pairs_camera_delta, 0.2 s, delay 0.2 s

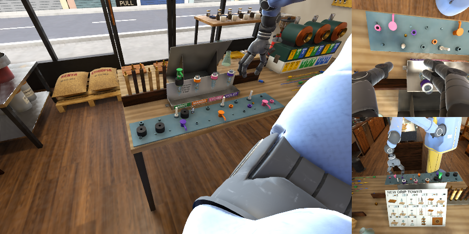R 416 -252 890, -7 77 63, -94 16 -30, 75, tips 0 -55 177, 15 42 178, -15 43 178. Base. Camera 1374, 0 -75 -66

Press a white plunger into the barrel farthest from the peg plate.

position x=+28 y=+38 z=+10 rotation rx=-1.1 ry=-0.3 rz=+0.3 grip=-36 thumb thumb_x=+0 thumb_y=+18 thumb_z=+0 index index_x=+0 index_y=-20 index_z=+0 middle middle_x=+0 middle_y=-20 middle_z=+0 | base forward=+0 left=+0 turn_left=+0.0
